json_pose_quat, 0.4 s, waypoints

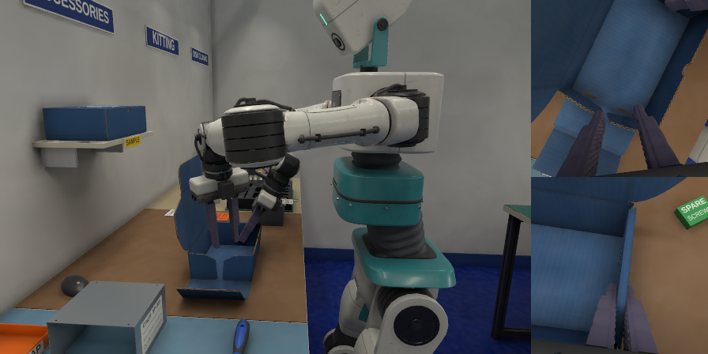R 392 -110 30, 49 0 -87, 0 -100 0, 9. L 406 108 109, -4 -15 -99, -82 -56 12, 40. Base. Camera 244 946 449, 8 -97 -21, -100 -8 1
{"right": {"position": [0.392, -0.110, 0.030], "rotation": [0.001, 0.967, 0.000, 0.256], "gripper": 0.009}, "left": {"position": [0.406, 0.108, 0.109], "rotation": [0.077, 0.884, -0.460, 0.017], "gripper": 0.040}, "base": [0.000, 0.000, 0.000]}

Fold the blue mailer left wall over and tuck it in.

{"right": {"position": [0.392, -0.110, 0.024], "rotation": [0.001, 0.969, 0.000, 0.249], "gripper": 0.001}, "left": {"position": [0.407, 0.216, 0.107], "rotation": [0.132, 0.969, -0.211, 0.006]}}
